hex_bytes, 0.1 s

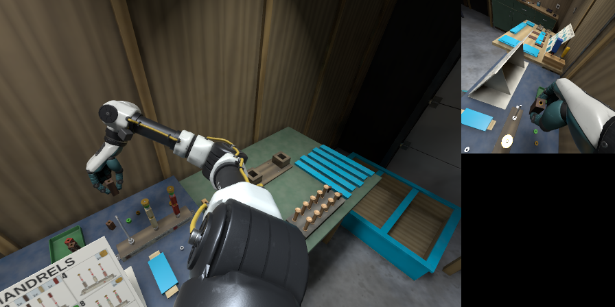R -350 476 407, 14 97 -22, -85 0 -53, 5, tips 15 33 124, 16 62 125, 7 45 63, -11 43 56, -22 42 51. Base. Head -79 40. Camera 1559, 0 64 77, 100 0 0

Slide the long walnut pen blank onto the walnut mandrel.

84D84986280E8027C9FFF800800800800800800800800800800800800800800800800800800800800
